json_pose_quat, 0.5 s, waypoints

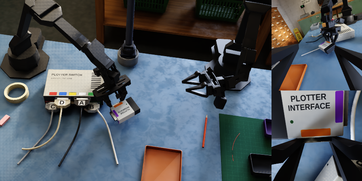R 307 -39 796, 8 18 -98, 56 -82 -11, 42. L 334 220 954, 14 -98 -17, -92 -7 -38, 66. Camera 1129 -4 1835, -65 3 -76, -2 100 6
{"right": {"position": [0.307, -0.039, 0.796], "rotation": [0.075, -0.953, -0.287, -0.065], "gripper": 0.042}, "left": {"position": [0.334, 0.220, 0.954], "rotation": [0.316, 0.468, -0.604, 0.562], "gripper": 0.066}}

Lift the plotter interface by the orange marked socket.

{"right": {"position": [0.299, -0.003, 0.838], "rotation": [0.193, -0.971, -0.002, 0.144], "gripper": 0.032}}
